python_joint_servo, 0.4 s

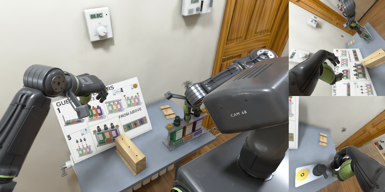R joints 115 38 -108 130 76 -100 129, 403 -169 1051, -1 0 -100, 75 -66 -1, 35, tips 14 22 124, 24 72 125, 5 73 124, -10 42 56, -22 42 51. L joints 118 67 -78 109 113 -70 -29, 443 224 1268, 43 0 -90, -30 94 -14, 31, tips 15 -24 124, 24 -70 125, 6 -70 125, -10 -40 66, -21 -39 60. Torso joints 451. Base. Camera -63 295 1625, 73 -37 -58, -48 -87 -4
right.servo_j([2.003, 0.663, -1.883, 2.266, 1.320, -1.737, 2.256])
right.gripper.move(0.035)
right.move_thumb(0.014, 0.022, 0.124)
right.move_index(0.024, 0.072, 0.125)
right.move_middle(0.005, 0.073, 0.124)
right.move_ring(-0.010, 0.042, 0.056)
right.move_little(-0.022, 0.042, 0.051)
left.servo_j([2.057, 1.164, -1.363, 1.896, 1.967, -1.229, -0.510])
left.gripper.move(0.031)
left.move_thumb(0.015, -0.024, 0.124)
left.move_index(0.024, -0.070, 0.125)
left.move_middle(0.006, -0.070, 0.125)
left.move_ring(-0.010, -0.040, 0.066)
left.move_little(-0.021, -0.039, 0.060)
torso.move(0.451)
base.move(0.000, 0.000, 0.000)

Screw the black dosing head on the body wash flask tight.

right.servo_j([2.014, 0.996, -1.880, 2.387, 1.150, -1.279, 1.390])
right.gripper.move(0.043)
right.move_thumb(0.014, 0.018, 0.125)
right.move_index(0.024, 0.076, 0.126)
right.move_middle(0.006, 0.075, 0.125)
right.move_ring(-0.010, 0.041, 0.062)
right.move_little(-0.021, 0.040, 0.057)
left.servo_j([2.056, 1.164, -1.363, 1.894, 1.967, -1.230, -0.512])
left.gripper.move(0.032)
left.move_index(0.023, -0.070, 0.125)
left.move_middle(0.006, -0.069, 0.125)
left.move_little(-0.021, -0.040, 0.059)
